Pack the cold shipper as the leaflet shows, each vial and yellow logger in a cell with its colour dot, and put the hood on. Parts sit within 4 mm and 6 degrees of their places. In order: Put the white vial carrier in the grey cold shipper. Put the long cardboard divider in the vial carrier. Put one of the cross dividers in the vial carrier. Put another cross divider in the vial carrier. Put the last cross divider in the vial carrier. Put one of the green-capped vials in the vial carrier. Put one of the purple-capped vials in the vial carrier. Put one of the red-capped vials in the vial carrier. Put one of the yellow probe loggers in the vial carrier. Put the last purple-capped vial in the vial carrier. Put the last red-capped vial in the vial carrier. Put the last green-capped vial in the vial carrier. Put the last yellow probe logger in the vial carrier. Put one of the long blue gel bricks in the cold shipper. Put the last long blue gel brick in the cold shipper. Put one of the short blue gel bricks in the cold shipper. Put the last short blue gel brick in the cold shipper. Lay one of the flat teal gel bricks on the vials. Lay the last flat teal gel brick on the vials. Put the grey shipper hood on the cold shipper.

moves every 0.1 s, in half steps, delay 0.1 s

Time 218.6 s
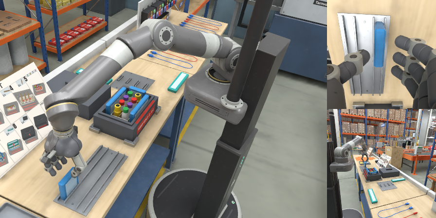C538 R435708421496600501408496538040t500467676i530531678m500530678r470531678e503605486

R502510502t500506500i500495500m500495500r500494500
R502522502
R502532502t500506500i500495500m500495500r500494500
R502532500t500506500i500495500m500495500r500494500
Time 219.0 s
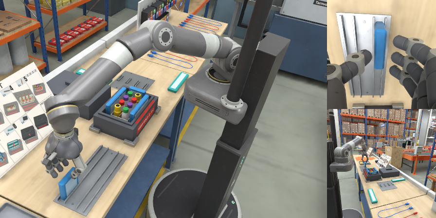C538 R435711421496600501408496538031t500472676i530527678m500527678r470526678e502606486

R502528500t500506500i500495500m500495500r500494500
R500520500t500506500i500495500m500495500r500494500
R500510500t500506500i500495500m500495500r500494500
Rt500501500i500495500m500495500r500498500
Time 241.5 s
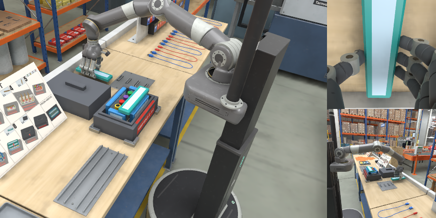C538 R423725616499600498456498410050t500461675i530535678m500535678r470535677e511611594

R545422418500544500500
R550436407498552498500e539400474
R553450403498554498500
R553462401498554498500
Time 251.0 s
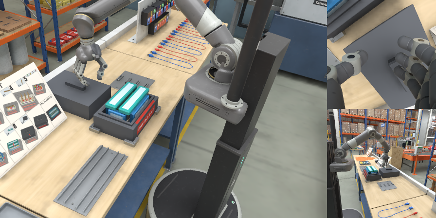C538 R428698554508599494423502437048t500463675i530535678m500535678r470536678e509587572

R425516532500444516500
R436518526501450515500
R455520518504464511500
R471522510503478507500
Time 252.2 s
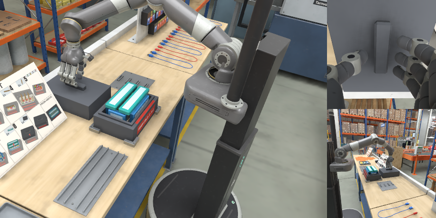C538 R410710562498600497461496408044t500465676i530532678m500532678r470532678e501602574

R502518500t500505500i500496500m500496500r500496500
Rt500505500i500496500r500496500
Rt500505500i500496500m500496500r500496500
Rt500505500i500496500m500496500r500496500
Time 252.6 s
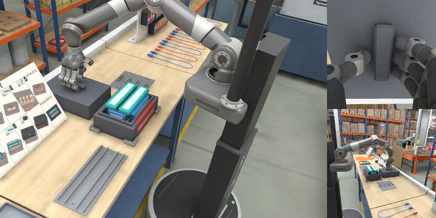C538 R410713562498600497461497408036t500470676i530528678m500529678r470529678e501603574

Rt500505500i500496500r500496500
Rt500505500i500501500m500496500r500496500
Rt500505500m500496500r500501500
Rt500503499i500498500m500499500r500499500
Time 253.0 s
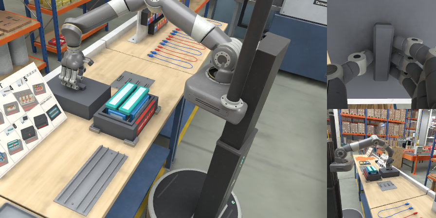C538 R410713562498600497461497408027t500474676i530526678m500525678r470525678e501603574

Rt500511496i500493498m500495498r500494498
Rt500518493i500489497m500491497r500489497
Rt500520492i500489497m500489497r500488497
Ri500489497m500489497r500488497
R500498500
R500482500
R502460500
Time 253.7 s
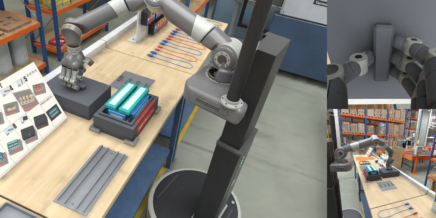C538 R410712562498600497461497408024t500477675i530524678m500524677r470524678e501602574

R504434499500502500500
R507414495498504500500
R514400493500510500500
R525394491500516498500
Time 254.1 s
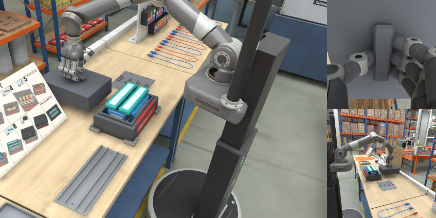C538 R411698561498600497458496409024t500477675i530524678m500524678r470524678e504596573

R539396484500524498500
R550404479500532498500
R564418474500542498500e560426487
R573434469500548498500
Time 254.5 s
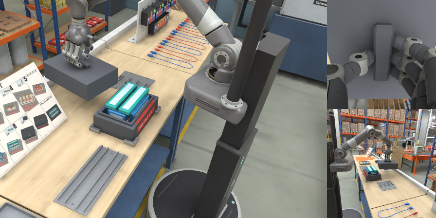C538 R422674557497600498437497423024t500477675i530524678m500524678r470524678e518575569

R577452470500550498500
R577466466498552498500
R577478466498550500500
R579486469500550500500
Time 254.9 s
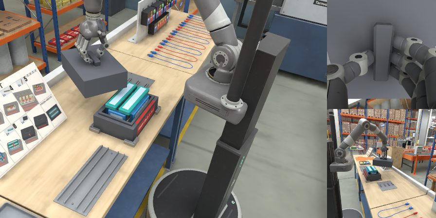C538 R437666550497600499414497449024t500477675i530524678m500524678r470524678e529564565

R579492469500552498500
R577494468498552498500
R577496468498550500500
R577500468500550500500
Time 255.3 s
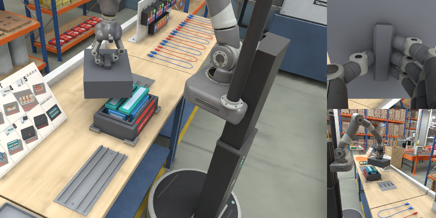C538 R454665543496600500401496486024t500477675i530524678m500524678r470524678e543553556

R577504466500550498500
R575510468498548500500
R566518472498544500500
R556526478500536500500
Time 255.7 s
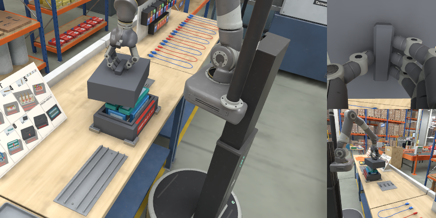C538 R471667536496600501403496523024t500477675i530524678m500524678r470524678e556546545

R536530486500524500500
R518530492500512498500
R507518497
R500504500498500500500
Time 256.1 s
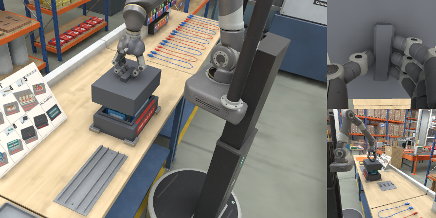C538 R478674534497600502408496539024t500477675i530524678m500524678r470524678e559545541

R500498500
hold
R500500500
R502506500
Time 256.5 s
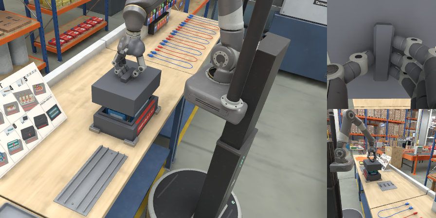C538 R478674533496600501408496538024t500477675i530524678m500524678r470524678e559545542

R504514499502500500500
R504522499
R502528498
R500530500
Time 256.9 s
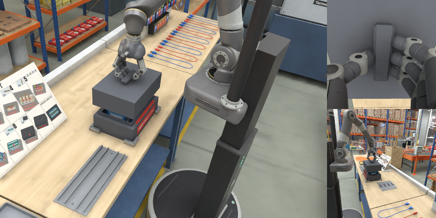C538 R479679533496600502408496538024t500477675i530524678m500524678r470524678e556546543

R500530500
R502530500
R500528500
R500528500
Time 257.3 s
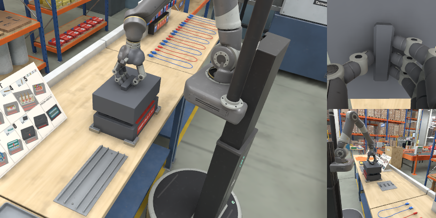C538 R479686533496600502408496538024t500477675i530524678m500524678r470524678e551548546

R500526500
R500522500
R500516500
R502508500
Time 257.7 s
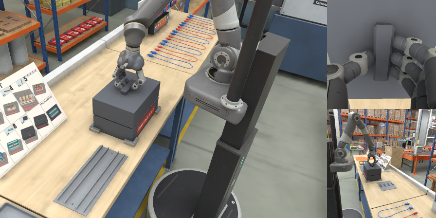C538 R479691533496600502408496538024t500477675i530524678m500524678r470524678e547549548

hold
hold
hold
R500502500t500514495i500492498m500492498r500491497
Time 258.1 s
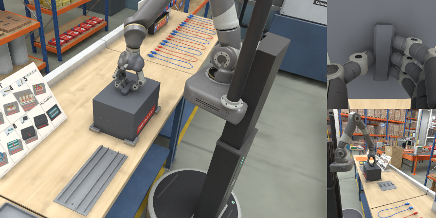C538 R479691533496600502408496538024t500477675i530524678m500524678r470524678e547549548

Rt500505498i500497499m500497499r500497499
R500500500t500499500i500501500m500501500r500501500
Rt500498500i500502500m500502500r500502500
R500498500t500497500i500503500m500503500r500503500
R500492500t500496500i500504500m500504500r500504500
R502476500t500485500i500512500m500512500r500512500
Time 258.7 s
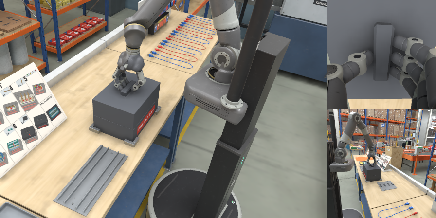C538 R479691533496600502408496538029t500474675i530527678m500527678r470526678e547549548

R508458500t500479500i500519500m500520500r500519500
R525434500t500477500i500521500m500521500r500520500
R543414500i500514500m500514500
R554410498
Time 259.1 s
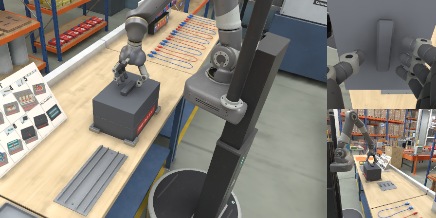C538 R481682533496600502408495538063t500457676i530543678m500544678r470543678e556546543

R554418498r500503500
R543438500
R529458500i500501500
R512478501
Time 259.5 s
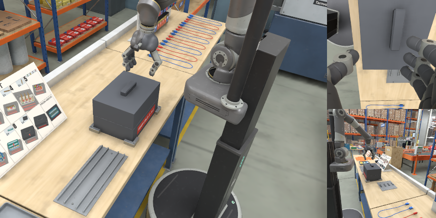C538 R493663533495600502408495538078t500448676i530550678m500550678r470550678e581542525

hold
R500500500
hold
hold
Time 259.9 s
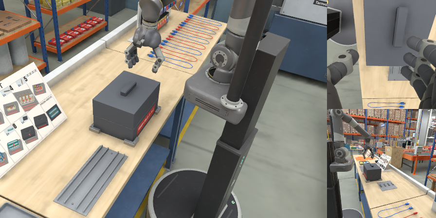C538 R494662533496600502408496538079t500448676i530550678m500550678r470550678e581542524

hold
hold
hold
hold
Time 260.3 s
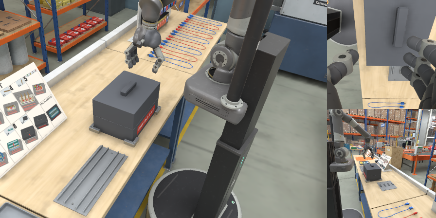C538 R494662533496600502408496538079t500448676i530550678m500550678r470550678e581542524

hold
hold
hold
hold
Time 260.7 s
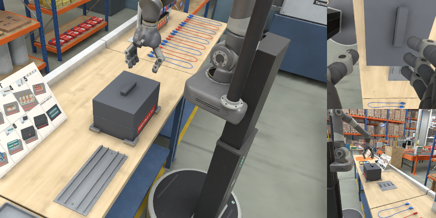C538 R494662533496600502408496538079t500448676i530550678m500550678r470550678e581542524

hold
hold
hold
hold
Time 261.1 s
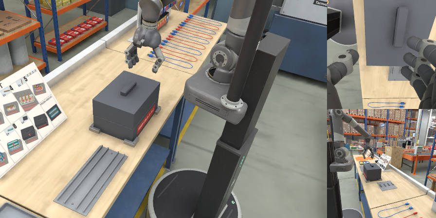C538 R494662533496600502408496538079t500448676i530550678m500550678r470550678e581542524

done
